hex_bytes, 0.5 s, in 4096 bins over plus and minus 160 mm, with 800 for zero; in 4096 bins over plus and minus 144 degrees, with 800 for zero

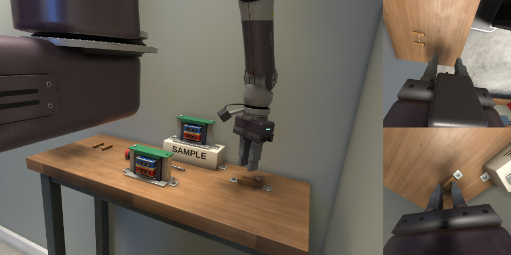R 167 259 623, -1 100 -1, -51 0 86, 25. L -330 175 729, -1 100 0, -42 -1 -91, 43. Base. Camera 323, 2 27 96, 100 -7 0

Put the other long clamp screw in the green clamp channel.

6DF72985580380278FBD38008008008008008008BC800800800
